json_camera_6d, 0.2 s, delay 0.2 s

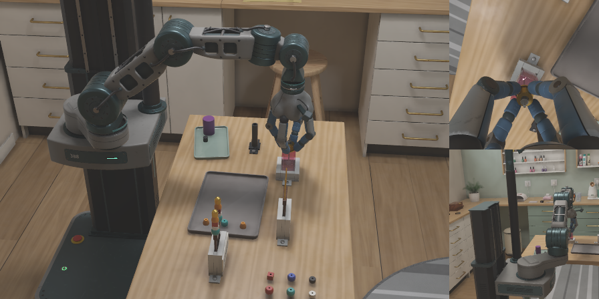R 170 -16 1667, 1 84 54, -88 -24 40, 23, tips 0 -21 158, 22 0 159, 0 22 158, -20 0 158. Base. Camera 1791, -2 -84 -54
{"arm": {"position": [0.170, -0.016, 1.667], "rotation": [-0.466, 0.487, -0.739, -0.885, -0.244, 0.397], "gripper": 0.023, "thumb": [0.000, -0.021, 0.158], "index": [0.022, 0.000, 0.159], "middle": [0.000, 0.022, 0.158], "ring": [-0.020, 0.000, 0.158]}, "base": [0.000, 0.000, 0.000]}

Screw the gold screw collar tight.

{"arm": {"position": [0.171, -0.016, 1.667], "rotation": [-0.497, 0.478, -0.724, -0.868, -0.262, 0.423], "gripper": 0.006, "thumb": [0.000, -0.013, 0.154], "index": [0.008, 0.000, 0.152], "middle": [0.000, 0.010, 0.152], "ring": [-0.007, 0.000, 0.153]}, "base": [0.000, 0.000, 0.000]}
